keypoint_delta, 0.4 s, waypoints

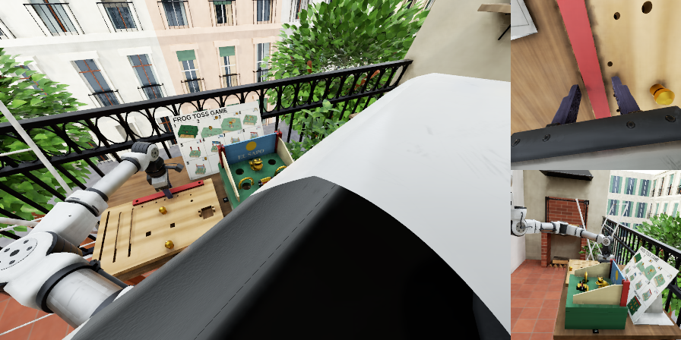R -376 606 444, 0 100 0, 38 0 -93, 48. Base. Camera 647, 0 73 68, 100 0 0

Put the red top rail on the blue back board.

R500502499516500465486500539 B500500500
